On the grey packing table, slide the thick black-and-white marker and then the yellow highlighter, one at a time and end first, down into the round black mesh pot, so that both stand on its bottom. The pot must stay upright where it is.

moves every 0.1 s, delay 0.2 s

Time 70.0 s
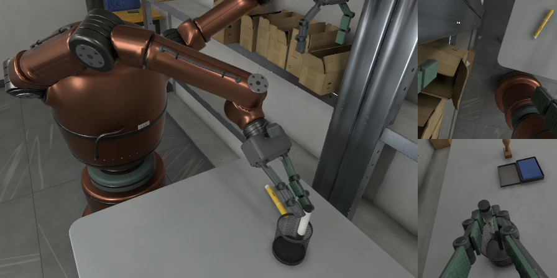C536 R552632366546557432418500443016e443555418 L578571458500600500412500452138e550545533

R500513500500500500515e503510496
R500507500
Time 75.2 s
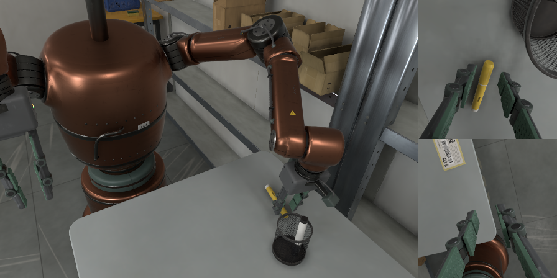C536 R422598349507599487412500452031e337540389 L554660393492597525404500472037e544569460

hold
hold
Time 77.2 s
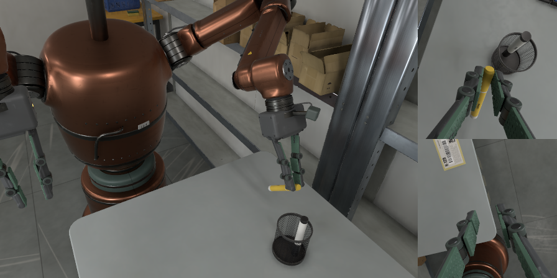C536 R422598349507599487412500452031e337540389 L553627387527586457415500448016e552548501

L496471488481493487500e503506499
L496472487481493486500e500503492
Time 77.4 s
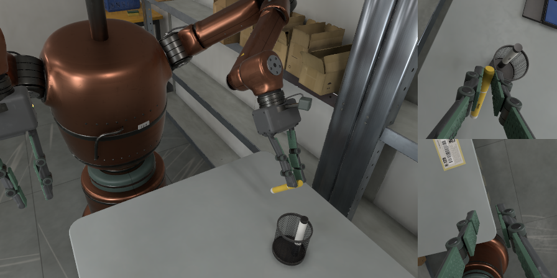C536 R422598348507599487412500452031e337540389 L552623385535578449417500444016e554549503

L495473486482492486500
L495474485482492486500
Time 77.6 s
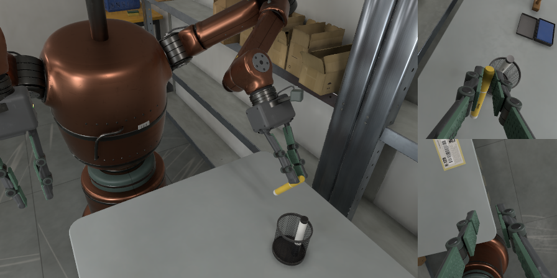C536 R422598349507599487412500452031e337540389 L552618383543570442420500440016e554550502

L494474484483493486500
L493476482483493485500
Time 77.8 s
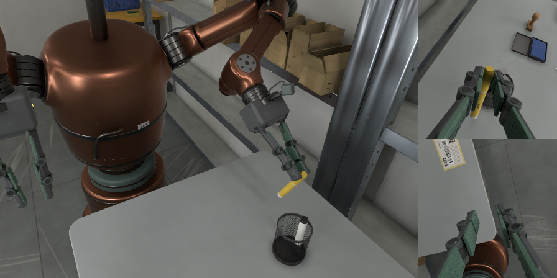C536 R422598349507599487412500452031e337540389 L551613381551559438423500437016e553550499

L492479481484493485500
L490484478486494487500e488502459
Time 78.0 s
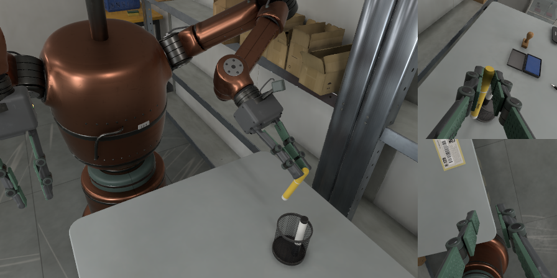C536 R422598348507599487412500452031e337540389 L550609378558549435425500433016e553551494

L490489478489495489500
L492493484
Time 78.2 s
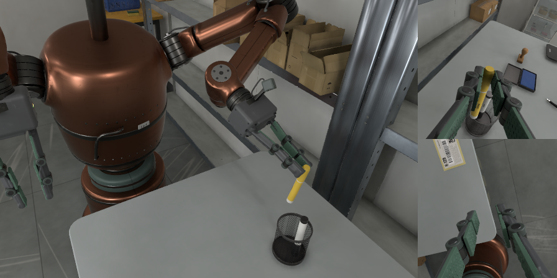C536 R422598348507599487412500452031e337540389 L548605373566535433429500430016e551551487

L496497492
L499498498499500499500
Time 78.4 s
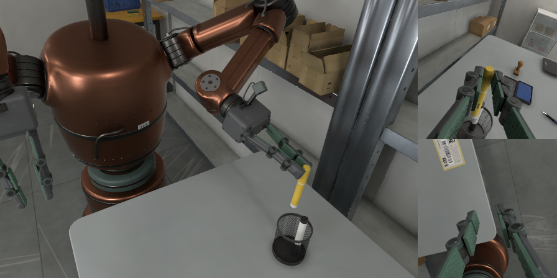C536 R422598348507599487412500452031e337540389 L547604370569529433430500428016e548551481

L500500500
hold
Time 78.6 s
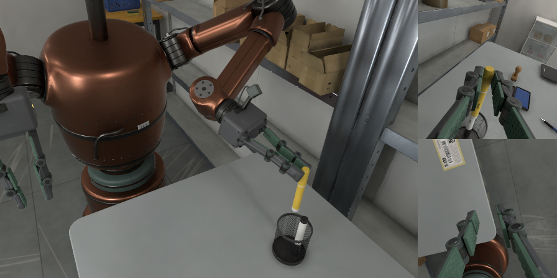C536 R422598348507599487412500452031e337540389 L546603369570527433431500428016e548552481

hold
L500516500
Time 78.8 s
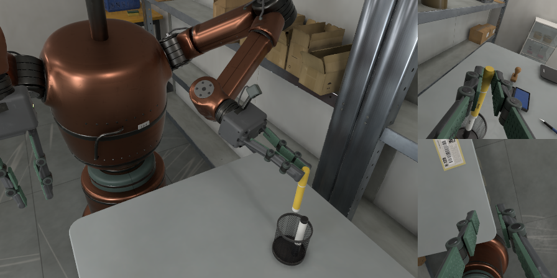C536 R422598349507599487412500452031e337540389 L546603369569527433431500428016e548552481

L500532501e502514488
L500547500e502522481
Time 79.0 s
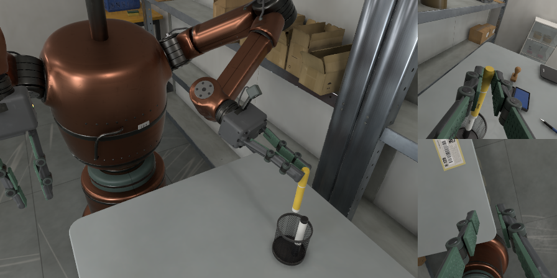C536 R422598348507599487412500452031e337540389 L546604369569527433431500428016e548552480

L500551500e501524479
L500550501e501524480
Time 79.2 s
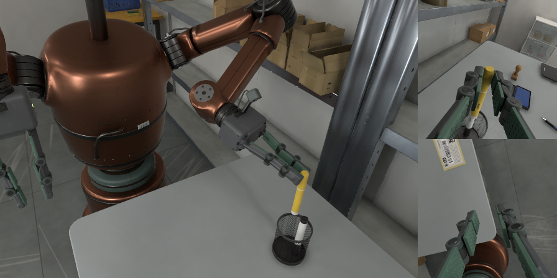C536 R422598349507599487412500452031e337540389 L546610369569527433431500428016e549555477

L499547501e505530483
L500542501e508536487
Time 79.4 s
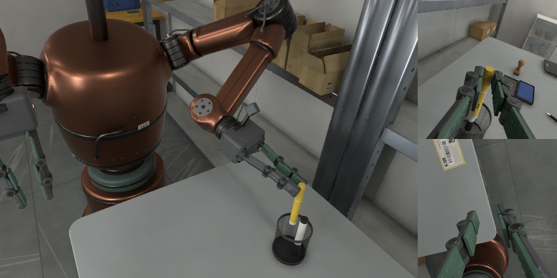C536 R422598348507599487412500452031e337540389 L546621369570526433431500428016e549560474

L500537500
L500530500
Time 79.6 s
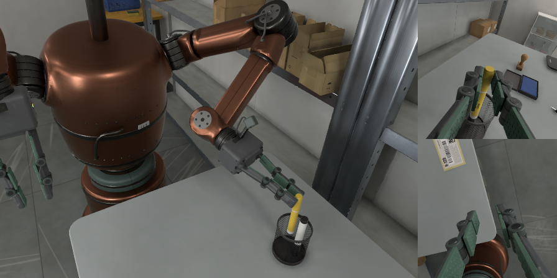C536 R422598349507599487412500452031e337540389 L546628369569527433431500428016e550565471

L499524500
L499517501
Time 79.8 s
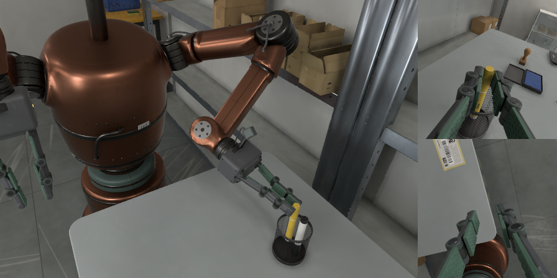C536 R422598348507599487412500452031e337540389 L546634369569527433431500428016e551570470

L500513501500500500515
L501508501
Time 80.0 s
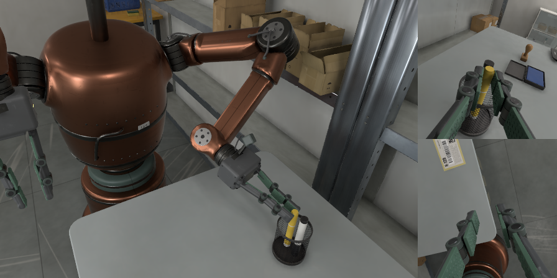C536 R422598349507599487412500452031e337540389 L546637369569526433431500428016e551573469

hold
hold
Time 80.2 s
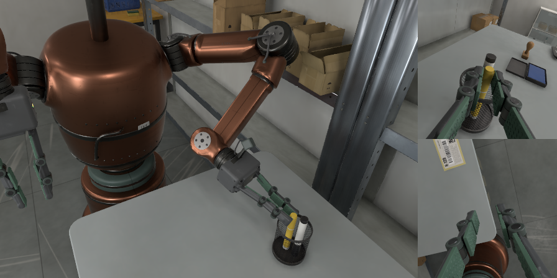C536 R422598348507599487412500452031e337540389 L546639369569526433431500428020e551574468

hold
hold
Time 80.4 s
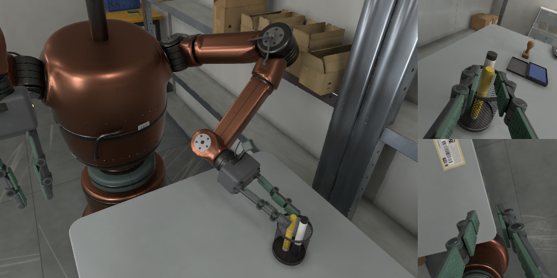C536 R422598348507599487412500452031e337540389 L546640369569526433431500428031e552574468

L494488506e498491502
L488475511e498484506
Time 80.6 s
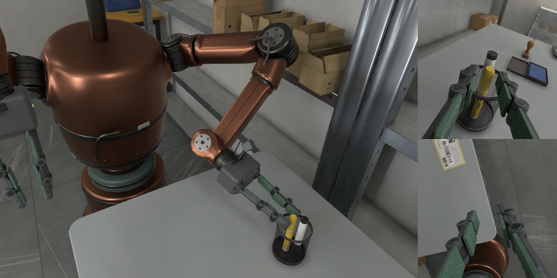C536 R422598348507599487412500452031e337540389 L546640369569526433431500428031e552574468

L481461517e498476511
L478455520e499473514
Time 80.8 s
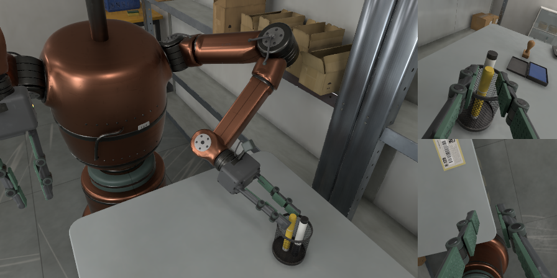C536 R422598348507599487412500452031e337540389 L545637371569527433431500428031e551572469

L478453522e497472516
L478454521e498473516
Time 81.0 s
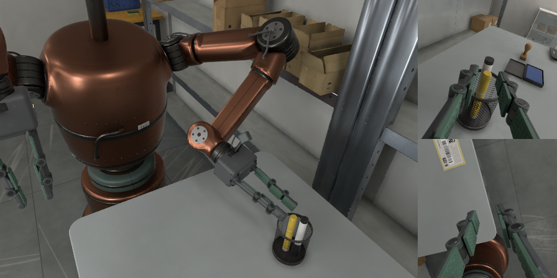C536 R422598348507599487412500452031e337540389 L541629374569526433430500428031e551568472

L481459519e496478513
L484466515e495481509
